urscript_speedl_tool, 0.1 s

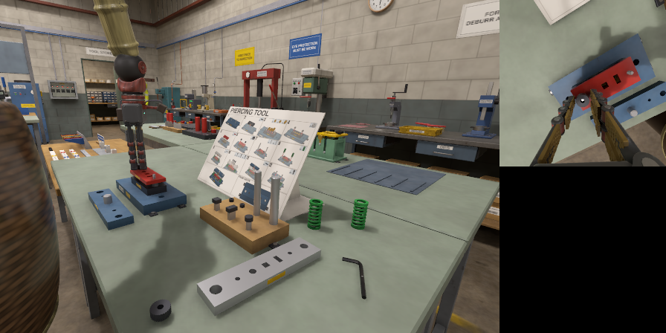R -343 201 767, 0 100 1, 23 1 -97, 33. Base. Camera 1178, 1 26 96, 100 -2 0

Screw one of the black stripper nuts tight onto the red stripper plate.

speedl(in_tool([0.004, 0.001, -0.004, 0.00, 0.03, -1.95]), a=5)
rq_move(192)
set_base([0.000, 0.000, 0.00])
